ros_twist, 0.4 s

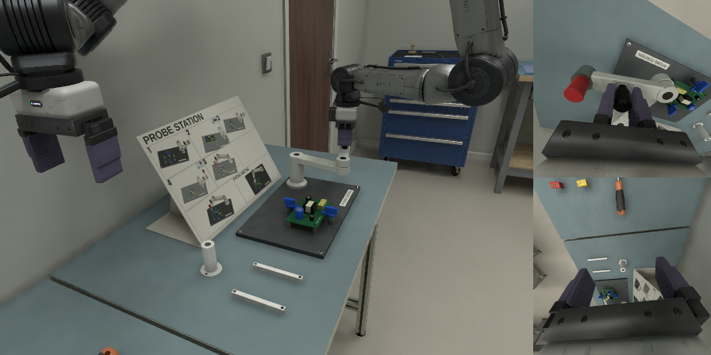R 562 -163 345, 0 0 -100, 0 -100 0, 94. L -118 70 160, 0 0 -100, 99 13 0, 24. Base. Camera 857 232 523, -83 -35 -44, -37 93 -4

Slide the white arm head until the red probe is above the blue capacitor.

right_twist: {linear: {x: 0.000, y: 0.000, z: 0.000}, angular: {x: 0.00, y: 0.00, z: 0.00}}
right_gripper: {position: 0.094}
left_twist: {linear: {x: 0.114, y: 0.030, z: 0.000}, angular: {x: 0.01, y: 0.00, z: -1.04}}
left_gripper: {position: 0.000}
cmd_vel: {linear: {x: 0.000, y: 0.000}, angular: {z: 0.000}}
